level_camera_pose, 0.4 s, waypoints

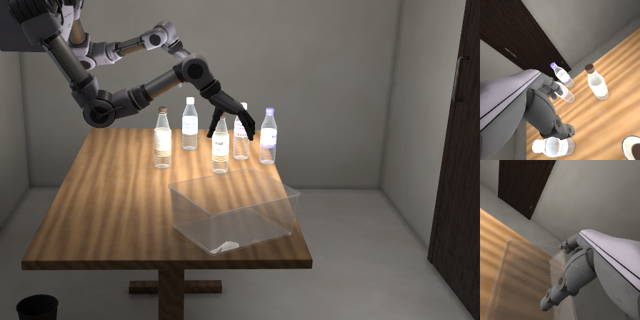R -9 526 1768, 0 100 0, 100 0 8, 96, tips 15 -12 123, 26 105 124, 5 106 125, -16 106 122, -40 102 103. L -173 513 2383, 0 100 0, -100 0 -4, 65, tips 15 -7 125, 24 -86 125, 5 -87 125, -11 -40 66, -27 -38 60. Base. Camera 826, 1 32 95, 100 -4 0
R498632692500600500600500508096t500500500i500500500m500500500r500500500l500500500 L457628846500600500400500496065t500500500i500500500m500500500r500500500l500500500 B500500500

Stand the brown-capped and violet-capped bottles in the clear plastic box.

R497632692500600500600500508096 L456629845499600500400499496065l500500498 B421474499
